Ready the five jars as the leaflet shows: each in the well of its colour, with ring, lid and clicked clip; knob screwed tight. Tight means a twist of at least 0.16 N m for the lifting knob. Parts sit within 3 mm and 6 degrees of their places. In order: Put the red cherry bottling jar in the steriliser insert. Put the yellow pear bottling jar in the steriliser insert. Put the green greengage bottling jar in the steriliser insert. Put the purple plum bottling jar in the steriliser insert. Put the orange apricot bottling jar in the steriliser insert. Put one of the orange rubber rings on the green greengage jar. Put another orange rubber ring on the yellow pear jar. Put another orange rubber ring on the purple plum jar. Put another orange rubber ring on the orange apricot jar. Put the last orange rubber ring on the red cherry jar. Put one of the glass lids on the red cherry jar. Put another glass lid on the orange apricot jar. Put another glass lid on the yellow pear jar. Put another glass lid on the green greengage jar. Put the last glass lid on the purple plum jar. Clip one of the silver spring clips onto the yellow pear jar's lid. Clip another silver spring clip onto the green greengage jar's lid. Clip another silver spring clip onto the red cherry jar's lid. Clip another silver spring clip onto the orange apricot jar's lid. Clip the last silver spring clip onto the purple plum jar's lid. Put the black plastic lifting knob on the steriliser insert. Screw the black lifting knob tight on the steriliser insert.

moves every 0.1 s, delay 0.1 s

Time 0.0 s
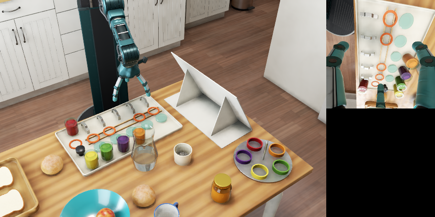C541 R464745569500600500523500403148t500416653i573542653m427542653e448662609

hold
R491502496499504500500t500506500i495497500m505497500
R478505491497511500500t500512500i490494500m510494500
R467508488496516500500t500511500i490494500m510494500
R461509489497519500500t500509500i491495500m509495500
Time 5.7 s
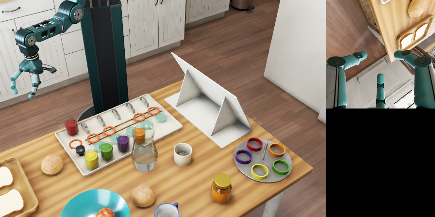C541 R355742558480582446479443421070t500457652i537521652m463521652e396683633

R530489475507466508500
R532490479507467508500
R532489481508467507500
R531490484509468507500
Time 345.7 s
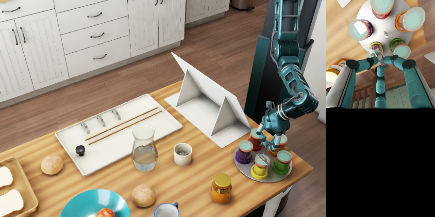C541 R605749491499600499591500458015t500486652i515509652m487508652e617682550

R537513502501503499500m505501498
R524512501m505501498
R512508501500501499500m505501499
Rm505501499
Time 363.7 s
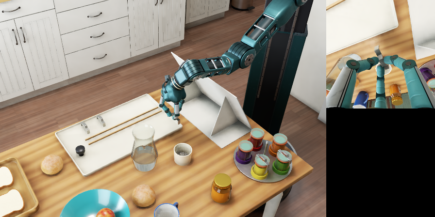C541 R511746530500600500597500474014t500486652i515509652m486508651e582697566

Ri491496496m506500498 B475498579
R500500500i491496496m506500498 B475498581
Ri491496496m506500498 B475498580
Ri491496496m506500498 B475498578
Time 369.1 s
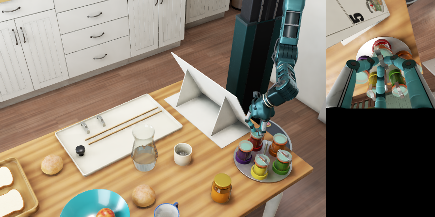C541 R599762523500600499592499461014t500487652i515509652m487508651e631707580

Rt501502499i491496496m505501499
R500503500t500501500i493497497m503501499
R500501500i494497498m502501500
R500500500i495498498m501501500
R500499501i495498498m501501500
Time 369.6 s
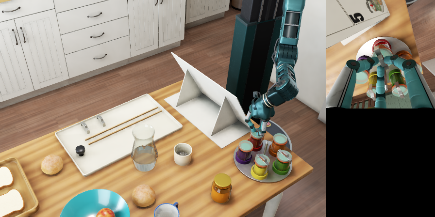C541 R599761523500600499592499461015t500486652i515509652m486508651e631707581

R500498501t501500500i496498498m501501500
R500496501m501501500
R500495501i496498499m501501500
R500494501i496498499m501501500
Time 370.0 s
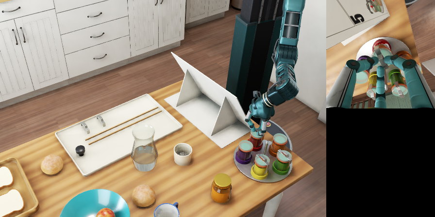C541 R599761523500600499592499461016t500486652i515509652m486508652e631708581

R500495501m501501500
Ri497499499
Rm501500500
Rt500499500i501500501m501499501
hold
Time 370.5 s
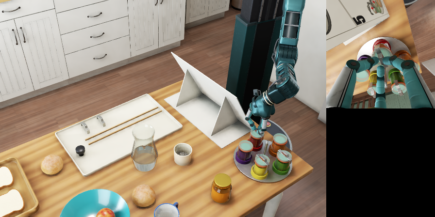C541 R599759524500600499592500461013t500486652i512507652m486508652e631708581

Rt500493500i507504501m495503500
R500499500t500491500i510506500m493504500
Ri508505500
R500498500i503502500
R499492499
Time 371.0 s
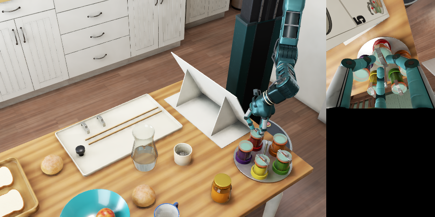C541 R599759524500600499592500461026t500479652i519511652m482510652e631708581

R497482497501499500500
R491470493500496500500
R485460488500494500500
R480455486500493500500
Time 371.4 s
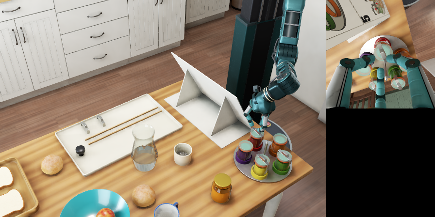C541 R597751522500600500593500463030t500477652i521512652m480512653e630705579

R478452487500492500500
R476452491500492500500
R474453496500493500500
R471455504500494501500
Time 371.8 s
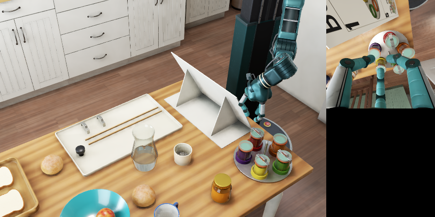C541 R588732517500600500596500474030t500477652i521512652m480512653e624695572

R469458512500495501500
R467465520500496500500
R466473526500497500500
R469483527500498500500
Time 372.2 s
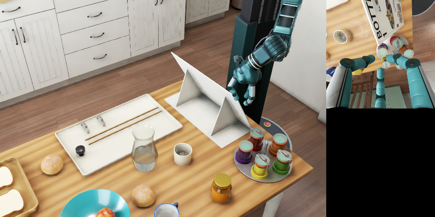C541 R575714521500600500598500481030t500477652i521512652m480512653e616688571

R476492523
R486498515
R495500507
hold
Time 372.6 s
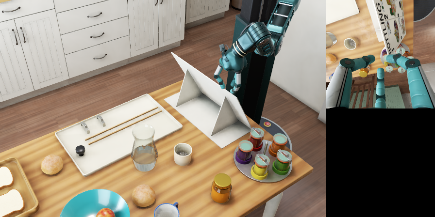C541 R564709530500600499598500483030t500477652i521512652m480512653e609689575

hold
hold
B499500501
R500500500500499500500 B496500505
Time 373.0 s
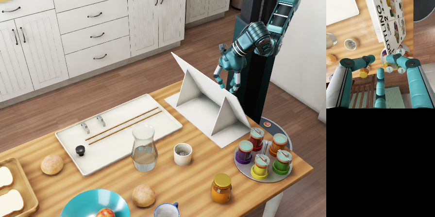C541 R564709531500600500599500483030t500477652i521512652m480512653e609689575

B492500511
R500499501500500500500 B488500517
B483500522
R500499501 B479500527
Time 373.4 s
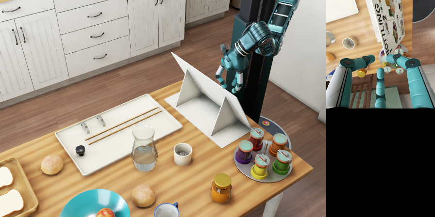C541 R567709531500600500599500486030t500477652i521512652m480512653e610689577

B475499532
R500500500 B471499538
B466499543
B463499547
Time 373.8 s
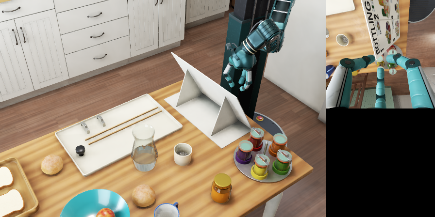C541 R575709534500600500600500496030t500477652i521512652m480512653e614689584

B460498553
R500500501 B456498558
R501500500 B453497562
B450497566
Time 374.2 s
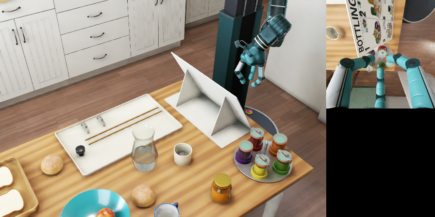C541 R587709541500600500599500511030t500477652i521512652m480512653e617689596

B447497569
B445496572
B443496577
R500500500 B440495578
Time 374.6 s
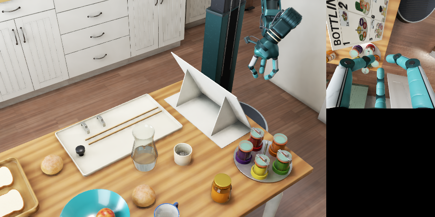C541 R602709553500600500595500531030t500477652i521512652m480512653e620689613

B438495580
B437495582
B436495583
B435494585
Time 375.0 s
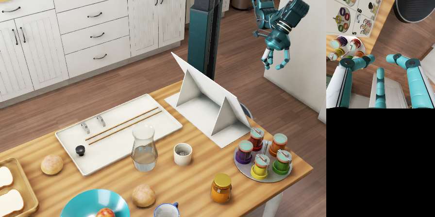C541 R615709570500600500585500553030t500477652i521512652m480512653e619689632

B434494586
R500500500 B434494585
B434494585
B434494586
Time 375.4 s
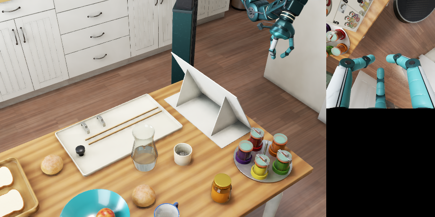C541 R625709591500600500568500573030t500477652i521512652m480512653e612689653

B434494585
B435494584
B437494583
B438494580
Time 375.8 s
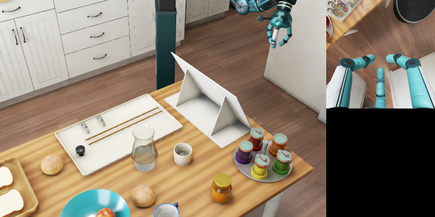C541 R628709615500600500547500588030t500477652i521512652m480512653e600689670

B439495577
B441495574
B443495573
B446495569
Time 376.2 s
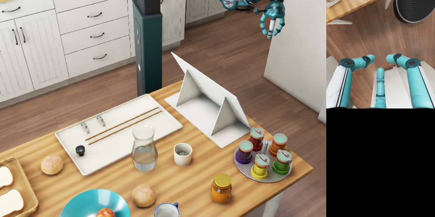C541 R626709636500600500524500597030t500477652i521512652m480512653e585689684

B448496564
R501501499 B451496559
B454497555
R500500499 B458497550
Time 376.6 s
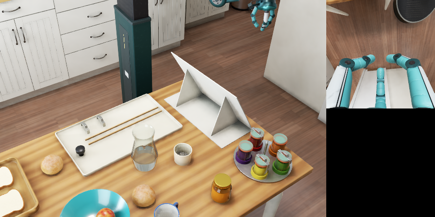C541 R621709653500600500506500600030t500477652i521512652m480512653e570689692

B461498546
B465498541
B468498536
B472499531
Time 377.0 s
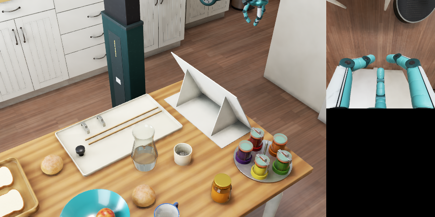C541 R613709665500600500489500599030t500477652i521512652m480512653e557689696

B476499525
R501500499 B480499520
B484500516
R501500499 B489500511
